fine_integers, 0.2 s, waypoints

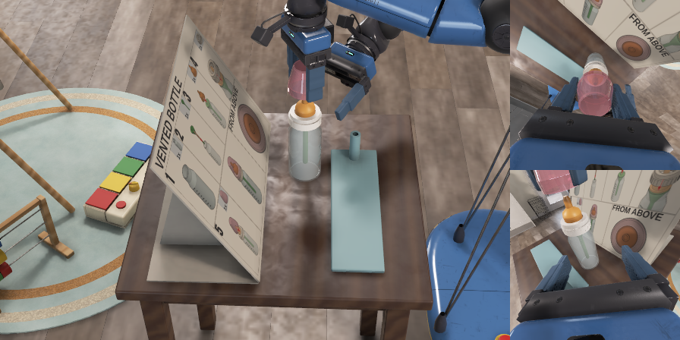R 506 -13 109, 57 74 -34, 79 -61 0, 94. L 531 72 213, 0 0 -100, 46 -89 0, 60. Camera 505 1159 1011, 8 -73 -68, -100 -8 -4
50562,-1255,10905,-19971,-9882,-14004,9400,53083,7225,21314,30505,7506,-52,5981

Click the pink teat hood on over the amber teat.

50465,-1222,10968,-19962,-9881,-14020,9400,53024,7224,21399,30473,7491,19,4988
